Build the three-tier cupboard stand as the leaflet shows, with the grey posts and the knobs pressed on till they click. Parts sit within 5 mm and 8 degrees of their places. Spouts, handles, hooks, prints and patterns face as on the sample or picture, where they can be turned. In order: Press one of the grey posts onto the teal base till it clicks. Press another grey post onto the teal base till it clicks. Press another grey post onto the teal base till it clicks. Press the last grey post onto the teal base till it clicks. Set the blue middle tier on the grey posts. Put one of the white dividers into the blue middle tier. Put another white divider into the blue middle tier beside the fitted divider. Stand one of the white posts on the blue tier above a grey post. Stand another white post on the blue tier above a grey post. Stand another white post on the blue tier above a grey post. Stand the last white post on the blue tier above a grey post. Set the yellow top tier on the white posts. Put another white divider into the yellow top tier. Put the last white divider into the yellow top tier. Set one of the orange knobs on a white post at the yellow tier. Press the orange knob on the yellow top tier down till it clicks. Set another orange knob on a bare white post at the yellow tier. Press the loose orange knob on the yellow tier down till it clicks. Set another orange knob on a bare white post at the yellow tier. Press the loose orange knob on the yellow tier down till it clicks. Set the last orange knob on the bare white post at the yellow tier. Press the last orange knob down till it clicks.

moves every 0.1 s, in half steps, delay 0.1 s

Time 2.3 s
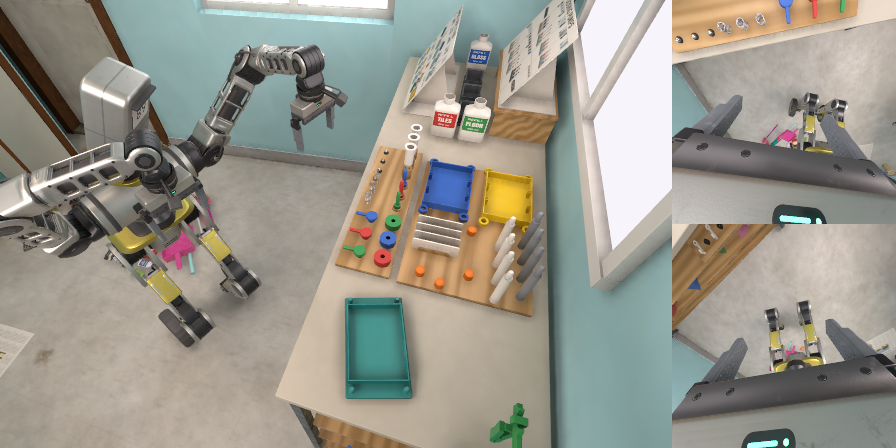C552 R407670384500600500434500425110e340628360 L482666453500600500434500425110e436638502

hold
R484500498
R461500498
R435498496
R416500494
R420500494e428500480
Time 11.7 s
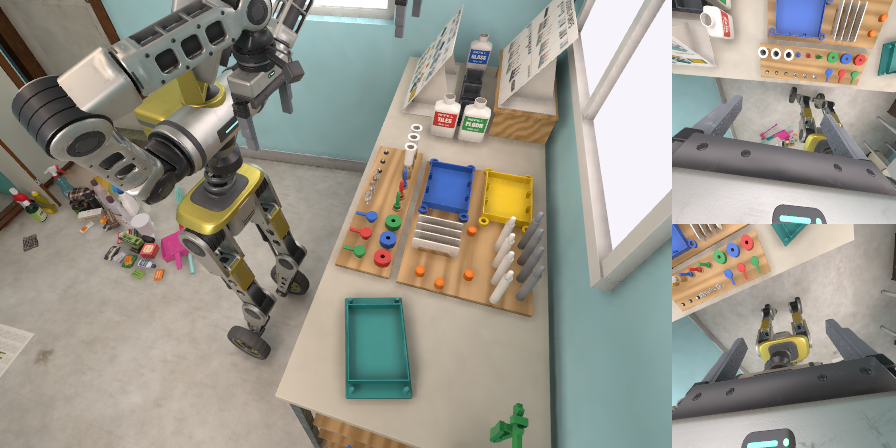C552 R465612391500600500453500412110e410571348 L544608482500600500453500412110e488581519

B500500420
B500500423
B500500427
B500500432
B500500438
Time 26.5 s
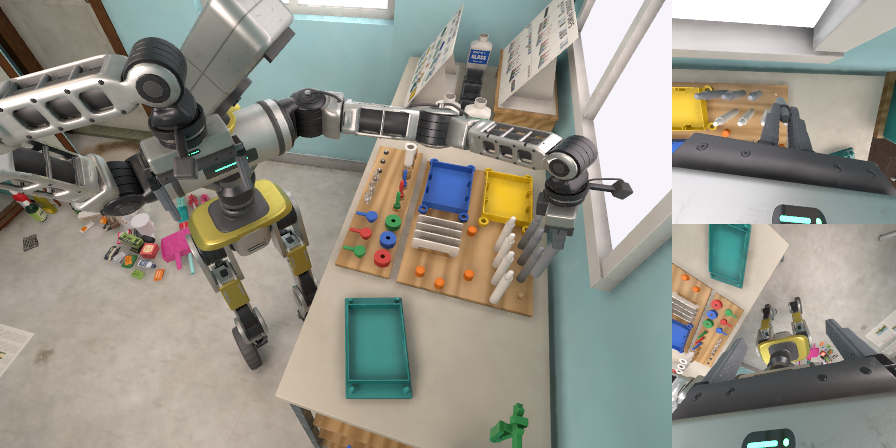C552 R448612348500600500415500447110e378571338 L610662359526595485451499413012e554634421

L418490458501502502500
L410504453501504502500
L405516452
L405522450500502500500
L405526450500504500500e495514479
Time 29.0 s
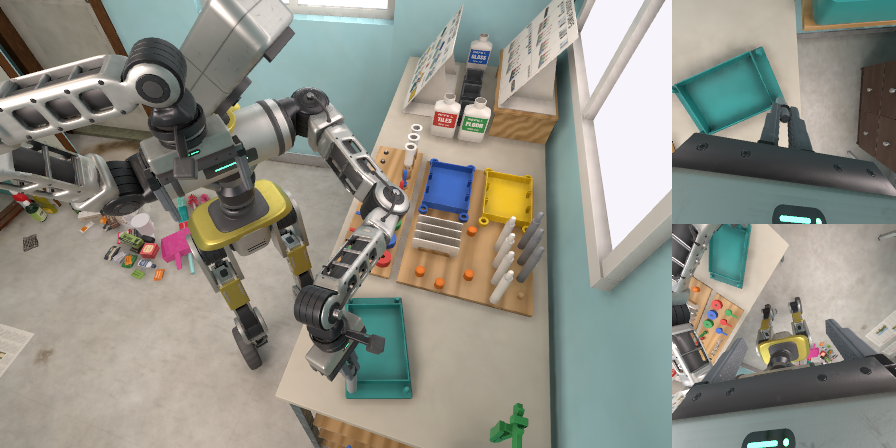C552 R448612348500600500415500448110e378571338 L502692304524596483441500419012e522652376

hold
hold
hold
L501508502
L501518504
L501522504
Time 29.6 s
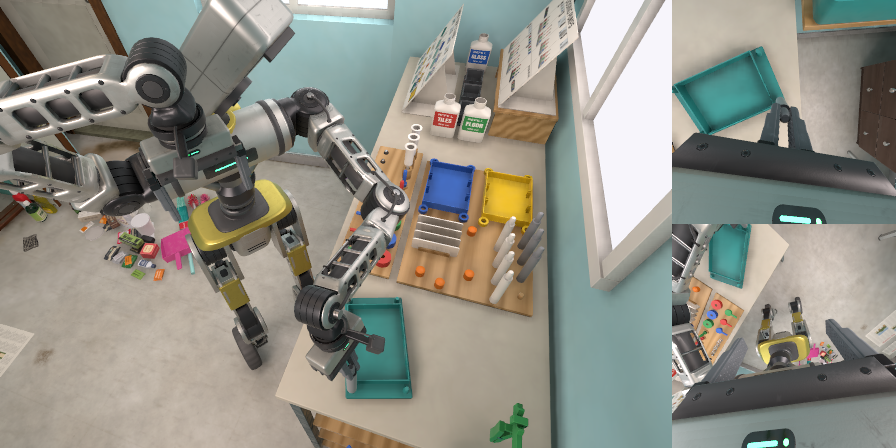C552 R448612348500600500415500447110e378571338 L503692304524596483441500419012e522653377

L500520500
L500524500
L500528500
L500528500
L500526500
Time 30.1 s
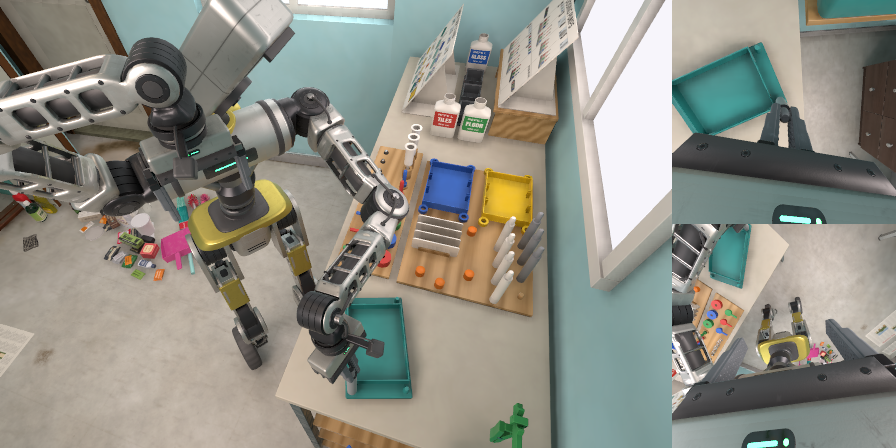C552 R448612348500600500415500448110e378571338 L503699304524596482441500419012e522656378

L500532500
L502542499
L502548499
L504552499
L504554499
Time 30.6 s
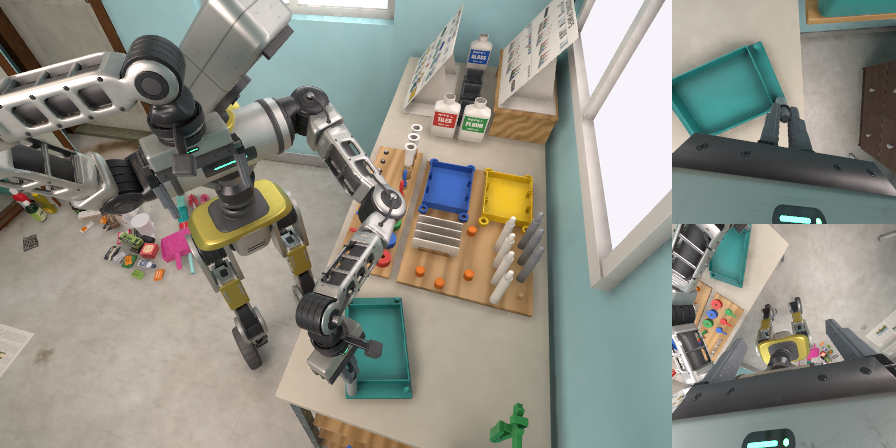C552 R448612349500600500415500447110e378571338 L502700304525595482441500419012e521657378

L502552499
L502536499
L501520502
L501516502
hold
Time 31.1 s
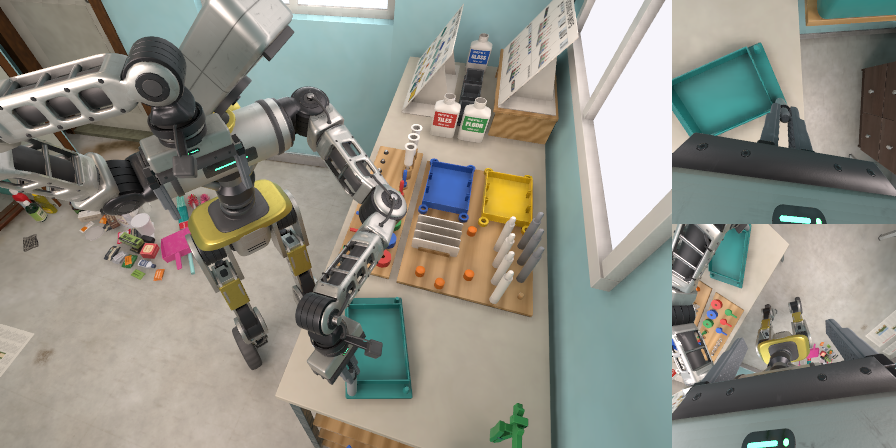C552 R448612348500600500415500448110e378571338 L503700304525595481441500419012e522657378

L500516500
hold
L500514500
L500506500
L501496502
L501494502
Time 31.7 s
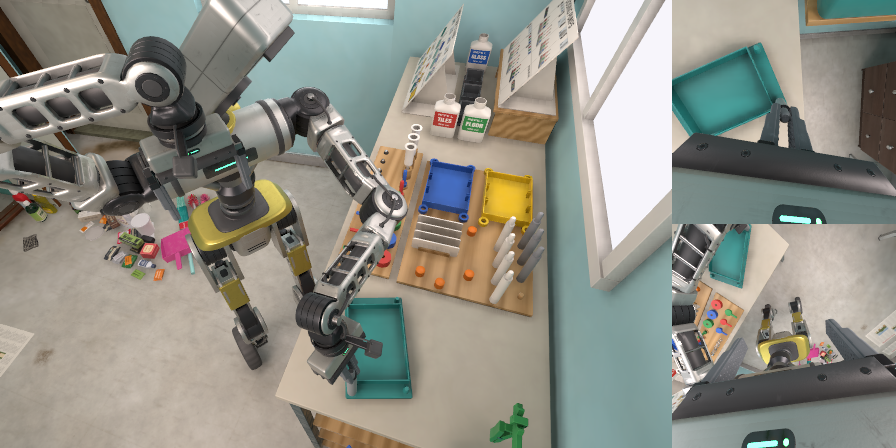C552 R448612348500600500415500447110e378571338 L503700304525595481441500419012e522657378

hold
hold
L498496501
L498496501501500502517
hold
hold
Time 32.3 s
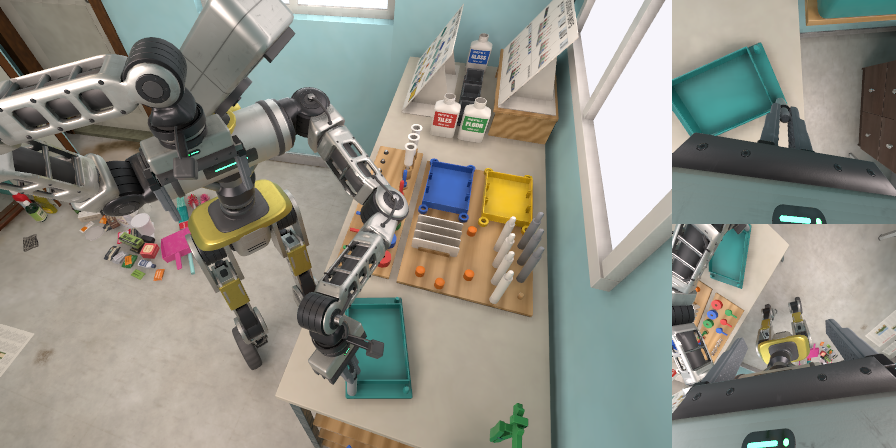C552 R448612348500600500415500447110e378571338 L503700304524595481441499419012e522657378

hold
hold
hold
L499496503
L500472500
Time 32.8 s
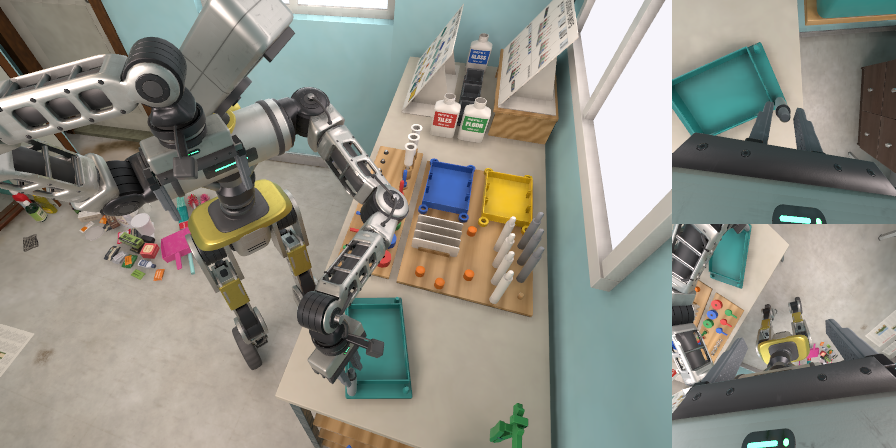C552 R448612348500600500415500447110e378571338 L503699304524595482441499419029e522657378

L503444501502498499505e506466492
L511426509
L523426517500498500500
L541444532500496500500
L561468547500494500500e557474542
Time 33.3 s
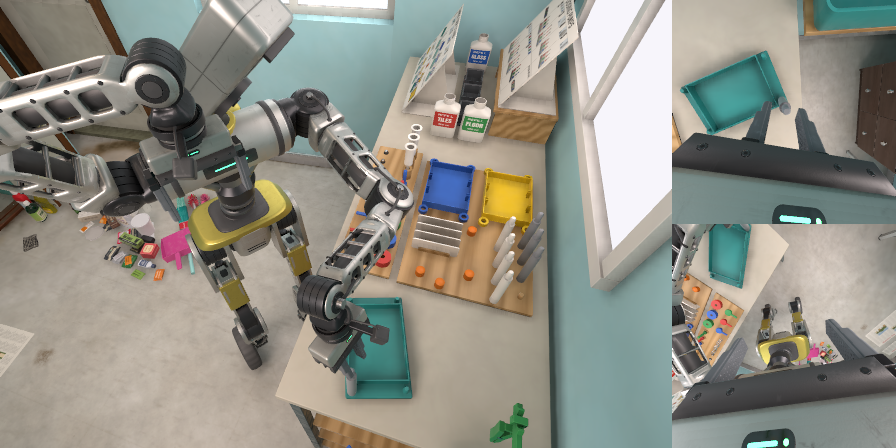C552 R448612348500600500415500447110e378571338 L506683307524595482442499418034e527649379

L578486560500492500500e570480561
L587496569501492502500e567498572
L589502573503492501500e560506577
L588502571502492499500
L587502569500492500500
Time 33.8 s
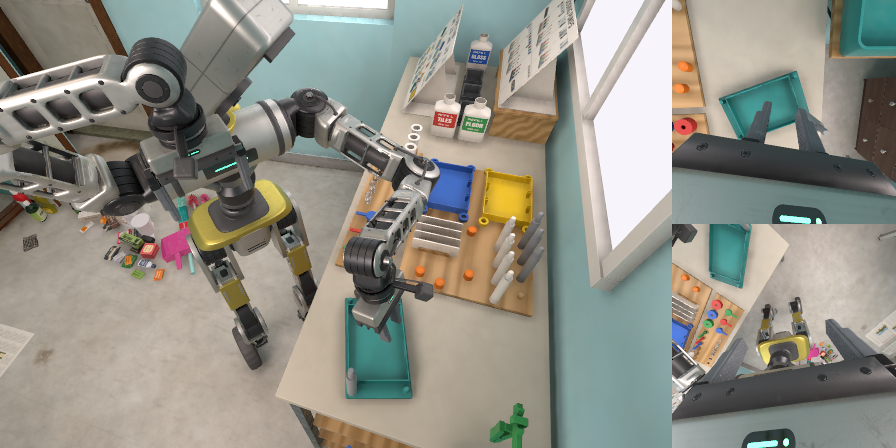C552 R448612348500600500415500448110e378571338 L527680324525596484448500415034e544647398

L588500571500490500500
L591502572502490499500
L590500571502492499500
L588500571500492500500e525488585
L588500571500492500500
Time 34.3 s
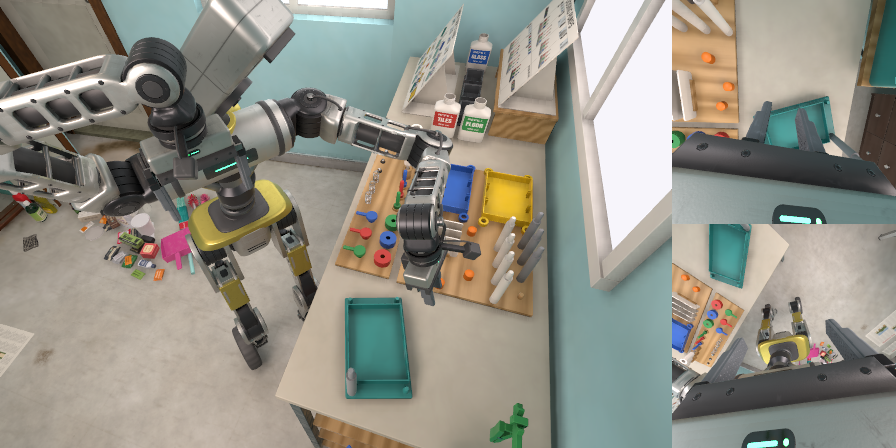C552 R448612348500600500415500447110e378571338 L549680341526596486454500411034e551647416

L590500571500492500500
L590502571500490500500
L588502571502490499500
L588500571502492499500
L588500571500492500500
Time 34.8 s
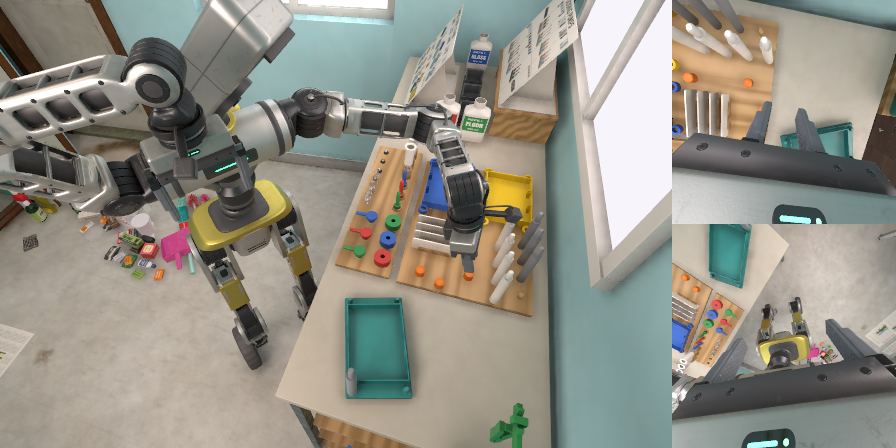C552 R448612348500600500415500448110e378571338 L575681362527596489462500407034e555644440

L588500571500492500500
L590500571500492500500
L588502571500490500500
L588502571499490498500
L588500571501492497500
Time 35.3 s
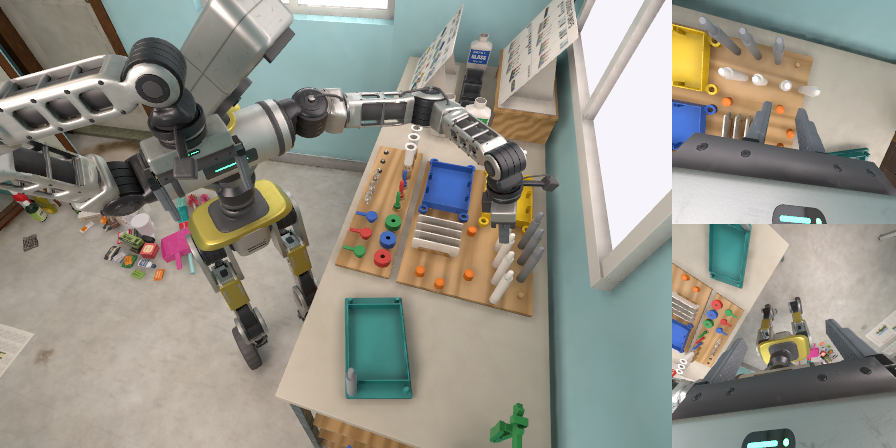C552 R448612348500600500415500447110e378571338 L598681381527596491470499405034e553641452

L590500571502492499500
L587502569500492500500
L578512562499492498500
L564522552501494497500
L546536535502496499500
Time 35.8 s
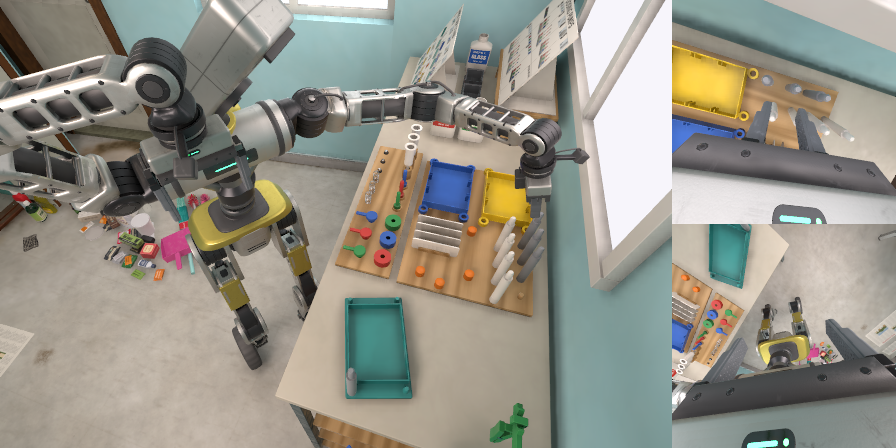C552 R448612348500600500415500447110e378571338 L621682400528596493477500403034e553641452

L529540522500496500500
L512526511
L503508503
hold
hold
